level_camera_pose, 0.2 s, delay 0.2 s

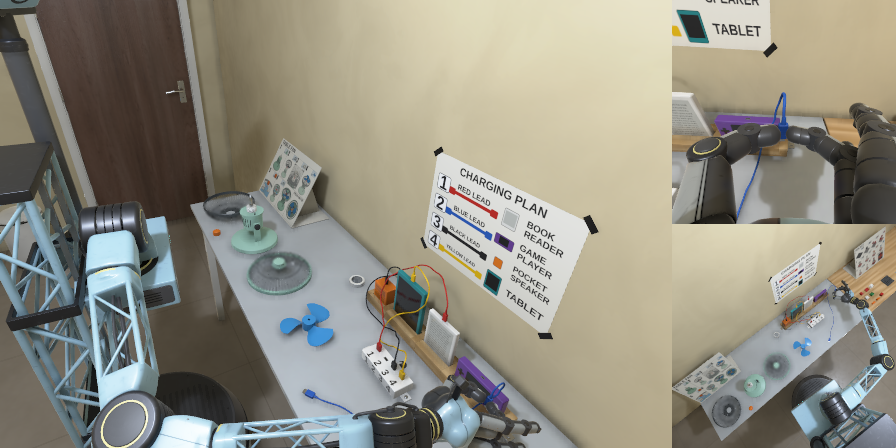R 348 772 546, 83 29 47, 49 0 -87, 6, tips 0 -16 158, 30 94 177, 0 13 161, -30 94 176. Base. Camera 940, 1 52 86, 100 -2 0
R587693386583529547549500413006t500500500i500500500m500500500r500500500 B500500500

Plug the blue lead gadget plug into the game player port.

R593698406584528547549500413000t500505496i500499500m500492496r500499501
